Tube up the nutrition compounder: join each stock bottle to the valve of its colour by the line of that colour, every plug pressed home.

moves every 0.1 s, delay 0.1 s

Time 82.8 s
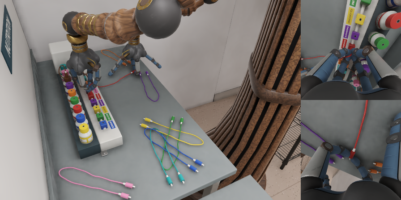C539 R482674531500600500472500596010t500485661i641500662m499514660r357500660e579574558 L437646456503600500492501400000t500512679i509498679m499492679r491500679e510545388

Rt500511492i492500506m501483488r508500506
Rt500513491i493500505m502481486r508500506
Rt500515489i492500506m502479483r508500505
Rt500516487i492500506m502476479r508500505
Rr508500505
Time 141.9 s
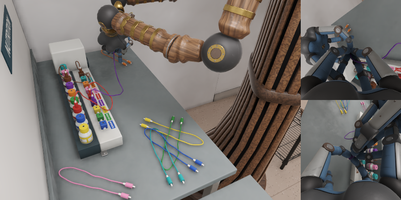C539 R463629505500564423400500499006t500488661i629500671m499513661r370500670e565565572 L463622501494575566577546455005t500512679i514500679m500487679r491500682e554573396

R501499500 Lr509500493
Lt500494497i490500495m500510494r510500494
Li489500494m500511493r511500493
Lt500492496i488499494m500512493r512500493
Li487499493m500513492r513500492
Rt500511492m501483487 Lt500491495i485500492m500515491r514500491
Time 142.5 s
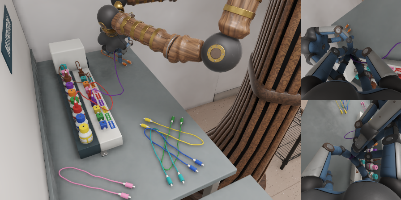C539 R463629505500564423400500499006t500488661i629500671m499513661r370500670e565565572 L463622501494575566577546455001t500510678i512500679m500489679r491500679e554573396

Rt500502499i501500500m500496498 Li484500491m500516490r515500490
Rt500499500m500501500 L501499499t500490494i483500490m500517490r517500489
Rt500499499 Lt500489494i482500490m501518489r518500489
Rt500498499m500501499 Lt500488493i481500489m501519488r519500488
Rt500498499m500501499 Li480500487m501520487r520500487
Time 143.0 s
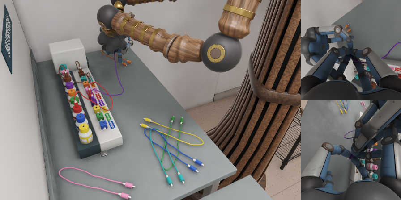C539 R463629505500564423400500499011t500485662i628500672m499516662r370500670e565565572 L463622501494575566577546455000t500510678i512500679m499490679r491500679e554573396

Rt500493500i506500496m500506499r495500496 Lt500487492i479500487m501521487r521500486
Rt500493501i511500492m500508500r491500494
Rm501506501r488500490
Rt500498501i516500486r490500492 L502500500t500486491i478500486m501522485r522500485
Ri518500485m501500501r495500496 Lt500484490i475500484m501525483r525500483
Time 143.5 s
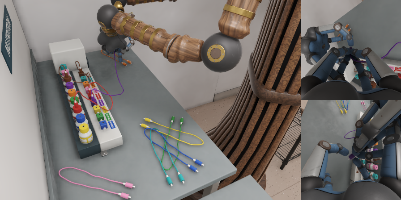C539 R463629505500564424400500499026t500478662i632500669m500523662r362500664e565565572 L463622501494575566577546455000t500510678i512500679m499490679r491500679e554573396

Ri519500484r492500493 Lt500483489i474500482m501526482r526500481
Ri519500482r495500496 Li473500481m501527481r527499481
R501498500 Lt500482488i472500480m501528480r528499480
R501499503i518500483 Li471500480
R501501508i519500481r498500498
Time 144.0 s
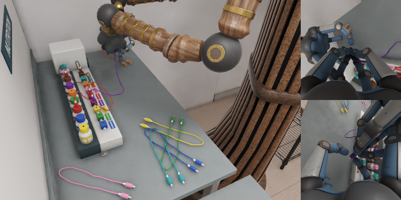C539 R463630505500565424400500499026t500477662i637500665m500523663r356500659e565565572 L463621500494575565577546455000t500509678i512500678m499490678r492501678e554572395

R501503516500500500500i518499482
R501503529502500500500i515499484
R502502541505500500500i512499486 Lt500483489i473500482m501527481r526499481
R502500551509500500500i501500499e499492521 Lt500487492i479500487m501521487r520499487
R501499552512500500500i497501503
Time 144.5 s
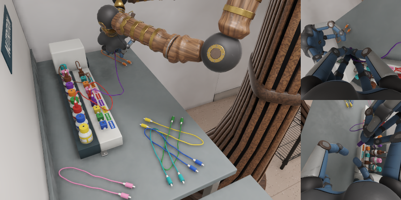C539 R463632520500569428400500500026t500477662i651499652m500523663r356500659e566564576 L463622501494575566577546455000t500509678i512500679m499490678r492501678e554573396

R501499544511500499500i495501505
R502499528507500499500i499500501
R501499514504500500500i501500499
R501499504
Ri501500499
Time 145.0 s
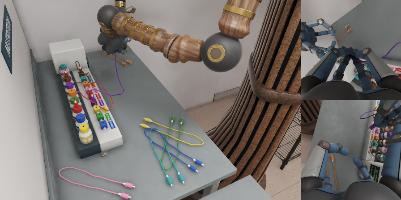C539 R463632537500579438400500500026t500477662i645500658m500523663r356500659e567562583 L463622501494575566577546455000t500509678i512500679m499490679r492501678e554573396

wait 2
Ri502500498
L501499499
R502501500502505500500 L496498495498504501500
R503504501503511499500 L490497488495508502500
R504507502505519499500 L481496480491513504500
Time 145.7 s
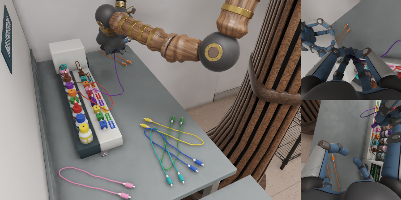C539 R463632537497580440400500505026t500477662i644500659m500523663r356500659e568563583 L462622499496576565574546451000t500509678i512500679m499490679r492501678e552572395

R504509503508526498500 L472494473487518505500e446474489
R504510503509532497500 L466492468485521506500m501522486r521499486e447475501
R504512504509537496500 L463491464483524507500t500485490i476500484m501524483r524499483e449475510
R505514505510540495500 L459491461481527507500t500482488i472500481m501527480r527499480e449473515
R505514505510541493500 L458493463480527507500i471500480m501529480r528499480e452473519
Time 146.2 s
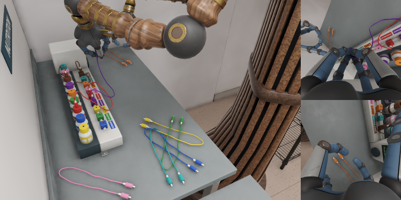C539 R464639540474588461419502558026t500477662i644500659m500523663r356500659e586573569 L444619482508591541544534417000t500509678i512500679m499490678r492501678e527560391

R504514505508540491500 L459497466481526508500e454469515
R503514505507539491500 L460502470482523507500m501528480
R502514505505538491500 L462508474485519506500
R502514505504537490500 L465512479488516506500
R503513506502538489500e473492512 L473512484491511505500
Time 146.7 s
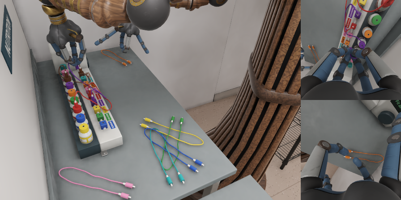C539 R465647544474596493480502598026t500477662i644500659m500523663r356500659e589576558 L422621464508599508500508400000t500509678i512500679m499491678r492501678e504543399

R503513507500539489500e469490513 L481512489495505503500
R503514507498540489500e466488510 L489511493497502502500
R502514507497541489500e465487508 L497507497
R502513506496537491500e469488506 L501503499
R502509505496528493500
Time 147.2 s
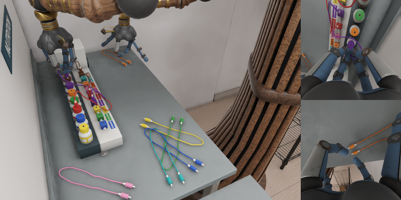C539 R466656548495600503552500585026t500477662i644500659m500523663r356500659e574572562 L414626460505600500492501400000t500509678i512500679m499491678r492501678e498538404

R502505504497517496500
R502501502498507499500
hold
R502500501500500500500
hold
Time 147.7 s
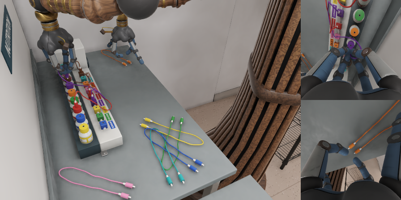C539 R467658549500600500570500572026t500477662i644500659m500523663r356500659e570570563 L414627460505600501492501400000t500509678i512500679m499491678r492501678e498538403

R501499500
hold
R502501500500502500500 L501500501
R503506499500505500500 L502503501
R504513498500510500500 L502506501
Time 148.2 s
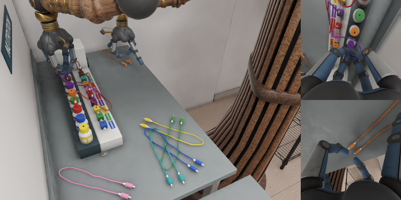C539 R467658549500600500571500570026t500477662i644500659m500523663r356500659e569570563 L414627460505600501492501400000t500509678i512500679m499491678r492501678e498538404

R506521496500516501500 L502510501
R506525496500517501500 L502511501
R505525497500513501500 L502509501
R502519499500508501500 L501507500
R500512502 L502506500
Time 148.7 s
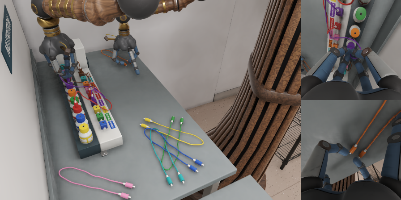C539 R469671547500600500587500550026t500477662i644500659m500523663r356500659e569570559 L414633460505600500492501400000t500509678i512500679m499491678r492501678e498539406

R497506505500501500500 L502505500
R496503506 L502504500
R496501505 L502503500
R498501504
R499500502t500504500i502500498m500495500r498500498
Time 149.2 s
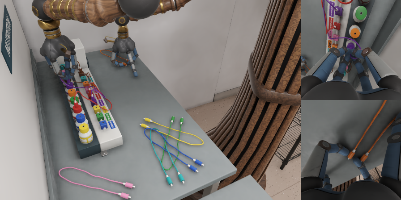C539 R467674549500600500588500548026t500477662i644500659m500523663r356500659e565568560 L414634460505600501492501400000t500509678i512500679m499491678r492501678e498539407

L502502500
Rt500504500
Rt500504500m500495500
Rt500504500m500495500
Rt500504500m500495500
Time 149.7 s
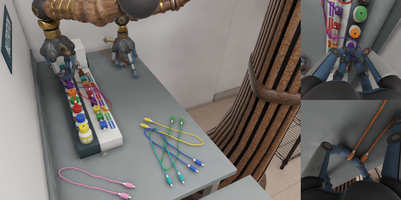C539 R466674550500600500588500548014t500483662i644500660m500517663r357500660e565568560 L414634460505600501492501400000t500509678i512500679m499491678r492501678e498539407

Rt500502499m500496498
Rt500510493i499500501m500485489r501500500
Rt500517486i496500504m500475478r504500503
Rt500519484i492500507m500472474r507500506
Ri490500508r506500505
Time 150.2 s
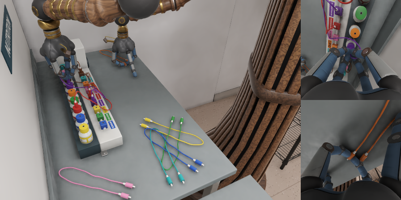C539 R466674550500600500588500548007t500486662i643500661m499513661r362500664e565568560 L414634460505600501492501400000t500509678i512500679m499491678r492501678e498539407

Ri492500506m502474476r507500505
Rt500518485i492500506r507500505
Ri491500506
R501502501
Rr505500504
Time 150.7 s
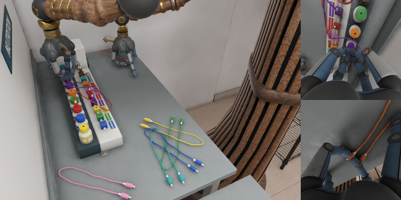C539 R466673550500600500588500548006t500487662i639500664m498512661r366500667e565568560 L414634460505600501492501400000t500509678i512500679m499491678r492501678e498539407

hold
hold
L502503500
L502505500
L502507500
L502508500
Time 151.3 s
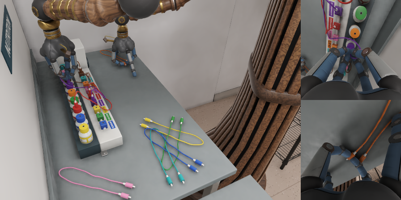C539 R466673550500600500588500548006t500487662i638500664m498512661r365500667e564568560 L414635460505600501492501400000t500509678i512500678m499491678r492501678e498539408

L502507501
L503506500
hold
L502506500
hold
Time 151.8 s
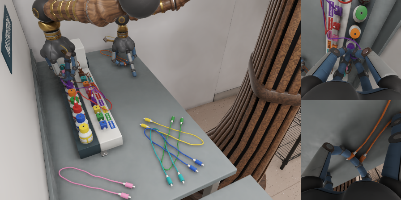C539 R466673550500600500588500548006t500487662i638500664m498512661r365500667e564568560 L414636460505600501492501400000t500509678i512500678m499491678r492501678e498539408

hold
R502496500 L502505500
R502489500500499500500 L502504500i472500480r527499480
R501479498501496501500i492500505 L502503500t500489492i481500487m501518487r517499487
R500469495502492502500t500515488i492500505m502478482r503500502e507502504 L503501500t500503498i498500496m501500496r499499496
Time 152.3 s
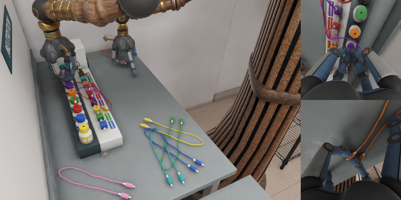C539 R466670550500600501587500550006t500487662i632500668m498512661r370500670e566569560 L413636460505600501492501400000t500509678i512500678m499491678r492501678e498539408

R500466489504482503500t500512491i492500505m502482487r503500502e509503502 L503500500t500513501i510500500m501487500r486499500
R499467483507470506500t500513490i492500505m502481485e513506498 L503496500t500515502i513500502m501485502r484499502
R498471477509461510500t500515488i491500504m502478482r501500500e520508495 L502487500t500513502i513500502m501485503r484499503
R498474475509456512500t500517486i494500503m502476479r499500499 L502479500501499500500t500507501i506500501m500494502r493500502
R498477476507456513500t500518484i496500502m502473475r500500499 L506476502503496499500i501500500m500499500
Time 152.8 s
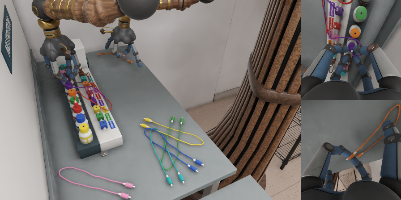C539 R464653542484598508552501586007t500486662i619500676m498512661r373500672e576573559 L414633460505600501492501400030t500525679i524500679m500476679r476500679e498540407

R498479478504458514500i497500501r504500502 L512477505505493498500t500501501r501500500
R498480480501460513500r505500503 L519483509508490497500t500498500e509508489
R497481482499463513500m503474476r507500503 L525491513510485496500t500497500e516515489
R496482484498465512500 L529497515512482495500e524522491
R497482483497465512500 L532499516514481495500e531527492
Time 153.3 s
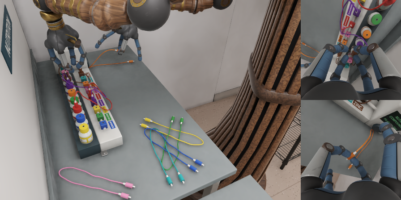C539 R461642530460591490478501598006t500486662i615500677m497512661r379500675e592578551 L423624465508599515513514402029t500524679i524500679m500476679r476500679e504544399

R497482484495465511500r504500502 L534501516515480494500
R496482484493464510500 L536502517515479494500
R495481484491463509500e476491539 L537502518515478494500
R495481484490462508500e465485550 L537502519515478494500
R496483484489463506500e455478551 L535501519515479494500
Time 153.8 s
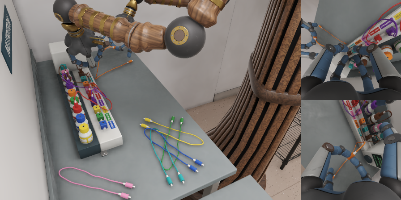C539 R458632518463580453422500562006t500486662i615500677m497512661r384500677e591577557 L441624475505589545551536422028t500524679i524500679m500476679r476500679e528562397

R495484483488464505500 L533501518514481495500
R494485482488466504500 L530499518512483495500
R495491478490472502500 L523493521509487496500
R496499475492479501500 L516488522506491498500
R498507476496488500500 L509486519503496499500
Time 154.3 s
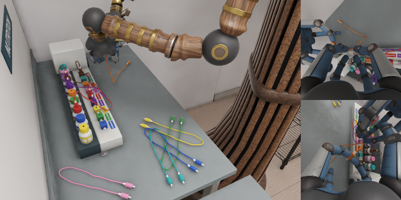C539 R457625507495566425400500507006t500486662i615500677m497512661r384500677e565564576 L455622487495577563575545451028t500524679i524500679m500476679r476500679e558576411

R500510481499495500500 L504487515
R502508488 L502491509
R501503495t500515488i498500501m503478482r502500501 L502496505
Rt500511491i495500502m503483487r505500502 L502498502
R502499500t500508494m503488491
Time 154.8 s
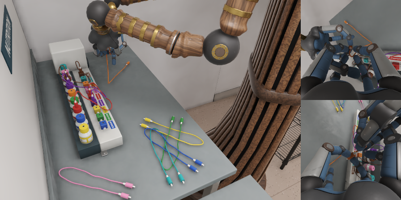C539 R456629499501565424400500499006t500486662i614500677m498512661r385500678e556560573 L456618492494576564576545454028t500524679i524500679m500476679r475500679e559577413

Ri499500501r502500500 Lr502499499
Ri502500499r498500499
hold
Lr502500499
Ri502500499r498500499
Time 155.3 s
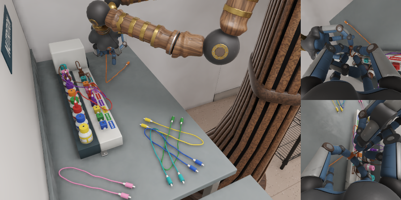C539 R456629499500565424400500499007t500486662i613500678m499513662r387500678e557561573 L456617492494576564576545454028t500524679i524500679m500476679r475499679e559577413

L502500501r502500499
L502502503
L502505506
L502508508r502501500
L502509508499500500500t500495500i496500500m500504500r505501500
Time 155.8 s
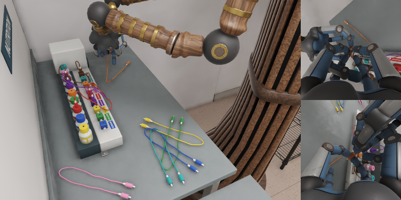C539 R456629499500565424400500499007t500486662i614500677m499513662r385500677e557561573 L456619494494576564576545454028t500524679i524500679m500476679r476499679e559577414

L502507507t500494500i495500500m500505500
L502505505t500494500i495500500m500505500r505500500
Lt500494500i495500500m500505500r506500500
Lt500494500i495500500m500505500r506500500
Lt500494500i495500500m500505500r507500500
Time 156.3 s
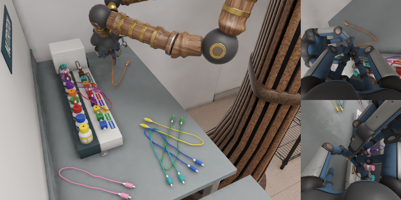C539 R456629500501565424400500499007t500486662i614500677m499513662r385500677e557561573 L457622497494577564576545453015t500516679i518500679m500482679r481500680e558577414

Lt500499500i494500500m500506500r507500499
Rt500510493i501500500m501486490 Lt500500499i494500500m500506500r508501499
Rt500512491m501483487r499500500 Li494500500m500506500r509501498
Rt500514489m501480484 Li499500499m500507499r504500498
Rt500516487m501478481 Lm500509500
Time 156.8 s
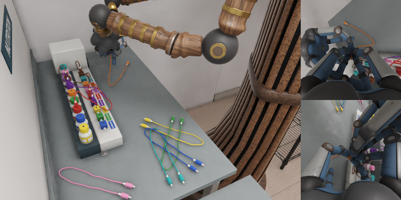C539 R456629500501565424400500499007t500486663i616500677m498512661r384500677e557561573 L456622497494577564576545453007t500514679i513500681m500487681r485500682e558577414

Rt500517485m502476478 Lm500510500
Rt500519483m502474476 Lt500498499i495499498m500511498r509500496
Lt500494497i490500495m500512491r515499493
Rt500519484
L502500501500500500500i491500496
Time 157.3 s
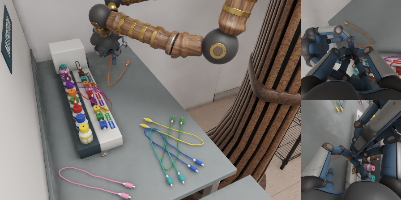C539 R457629499501565424400500499006t500486662i616500677m497512661r384500677e557561573 L456622496494577564576545453002t500514679i511500679m501492682r485501681e558577414

Lt500494497i490500495m498512492r514500493
Rt500518485m503476479 Lt500493496i489500494m497514492r513501493
Rt500509493m501487491 L502500500t500492496i488500493m497515491r514501492
Rt500499500m500499500 L502499500t500491495i487500492m497516490r515500491
Rm500501500 Li486500492m497517490r516500491
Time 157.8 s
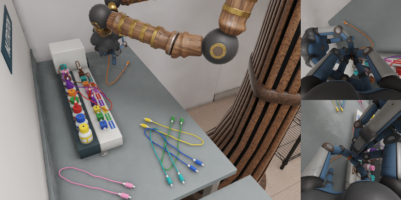C539 R456629500501565424400500499007t500485663i616500677m497512661r384500677e557561573 L456622497493577564576545453002t500513679i510500679m503492680r489500680e558577414

Rt500499499m500501499 Lt500490494i485500491m497518489r517500490
Rt500499499m500502499 Lt500489494i484500490m497519488r518500489
Rt500498499m500503499 Lt500489493i483500489m497520487r519500488
Rt500493500i514500493m502509501r487500493 Lt500488493i482500489m497521487r520500488
Rt500492500i520500489r483500491 Lt500487493i481500488m497522486r521500487
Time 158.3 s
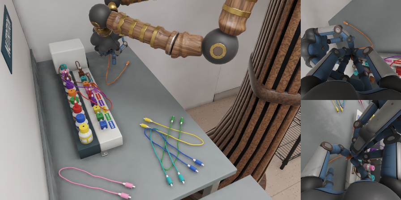C539 R456629499500565424400500499014t500482662i616500677m497515661r384500677e557561573 L456622497494577564576545453001t500512678i510500678m503492680r489500679e558577414

Rt500495500i520500488m502506502r483500490 Lt500486492i480500487m497523485r522500486
Rt500499500i509500494r484500489 L501499499
Rt500502501i509500494m501501501r487500490 Lt500485491i478501486m497525483r524500485
R501498500499500500500i510500493r490500492 Lt500484490i476501484m497527481r526500483
R501499501t500501500i512500491r494500495 Li475501483m497528480r527500482
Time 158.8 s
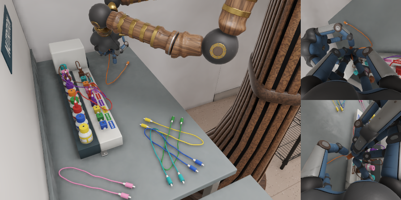C539 R456629499501565424400500499026t500477663i630500670m499522663r358500661e557560573 L456622496494577563576545453001t500512678i510499678m503492680r489500679e558577414

R501500501i515500489 Lt500483489i474500482m497529479r528500481
R502501504i516500487 Lt500482488m497530478r529500480
R502503509i517500486 Lt500481488i472500481m497531478r530500479
R501503520501500500500i519500484 Li472501480m497531477
R501502533503500500500i519500482
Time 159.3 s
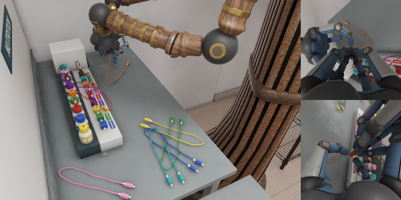C539 R456631502501565424400500499026t500477663i642500661m500522663r354500658e556560573 L456622496494577563576545453000t500512678i510499678m503492680r490500679e558577414

R501501545507500500500i515500484e500493519 Lt500484490i476501484m497527481r526500483
R502501553511500500500i500499500e500491523 Lt500487492i480501487m497523485r522500486
R502499550511500500500i493500508e499490520
R502498539509500500500i491500509
R501499523507500500500
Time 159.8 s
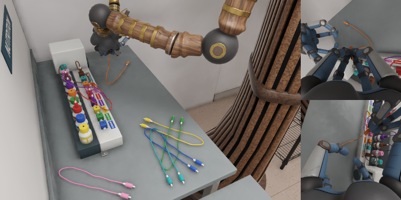C539 R456632527500576435400500500026t500477663i651500653m500522663r354500658e559558582 L456622497494577564576545453001t500512678i510499678m503492680r490500679e558577414

R501500509i498500502
R501499502i503500497
Ri504500496
Ri502500498
Ri503500498
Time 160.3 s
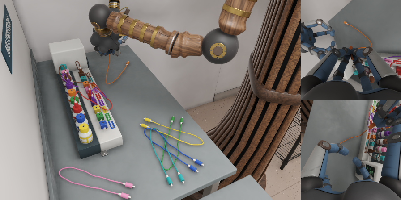C539 R456632532500579438400500500026t500477663i644500659m500522663r354500658e559557585 L456622497494577564576545453001t500512678i510499678m503492680r490500679e558577414

Lt500486492i479501487m497524484
Ri501500498 Li480501487
hold
hold
R499498505i501500500 L496501495496499500500
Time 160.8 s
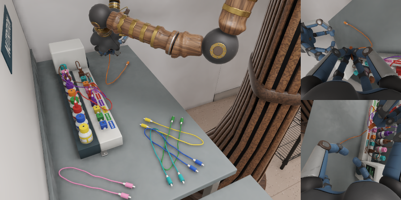C539 R456632532500579438400500500026t500477663i645500657m500522663r354500658e559557585 L456622497494577564576545453000t500512679i510499678m503492680r490500679e558577414

R497497513501500500500i500500501 L489502491490499500500
R499500521507502499500i500500501 L480505486482498499500e455484477
R504504525513504499500 L471508480476497498500
R512510526518505499500 L465510477473497498500t500484490i477501484m497526482r525500483
R523518524525507498500 L462511479471497499500t500483489i474501482m497529479r528500481
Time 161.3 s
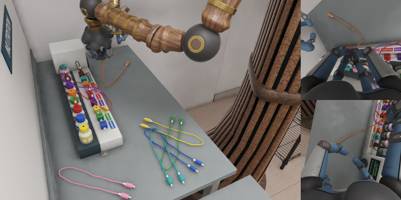C539 R456633542499586449400500504026t500477663i645500658m500522663r354500658e560556587 L446626488494592538579528445000t500512679i510499678m503492680r490500679e542571407

R531523521531509497500e519510501 L461513480471496499500t500481488i472501480m497532477r530500479
R531521517530509497500 L466514484477497499500
R526518514526508497500 L474515488484498500500
R517512507517505497500i502500498 L486512492492499501500
R508505502508502498500 L496507496
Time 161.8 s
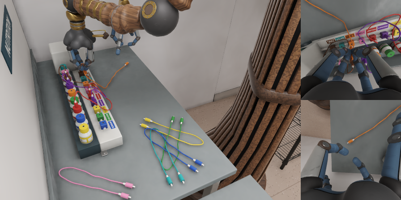C539 R469645554499600496402500519026t500477663i644500659m500522663r354500658e570562587 L427634479495600497582502443000t500512678i510499678m503492680r490500679e512554413

L501504498t500483489i474501482m497529479r528500481
L502501499500500500500t500487492i480501487m497523484r522500486
R502500500
hold
hold
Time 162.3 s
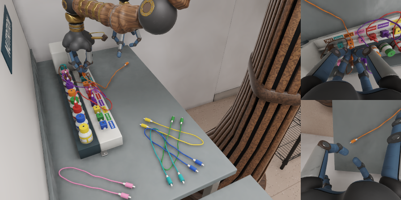C539 R470645555500600500402500520026t500477663i644500659m500522663r354500658e570562586 L427636478495600496582502443000t500512678i510499678m503492680r490500679e510553414

R501499499
hold
hold
hold
R501498499
hold
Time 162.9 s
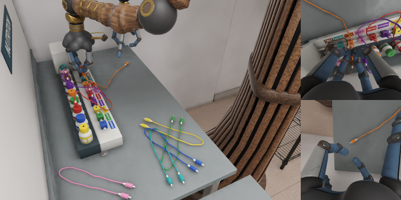C539 R470645554500600500402500520026t500477663i644500659m500522663r354500658e570562586 L427636478495600496582502443000t500512678i510499678m503492680r490500679e511553414

hold
hold
hold
hold
R501506499 L502503500
R500514498500501500500 L502506500
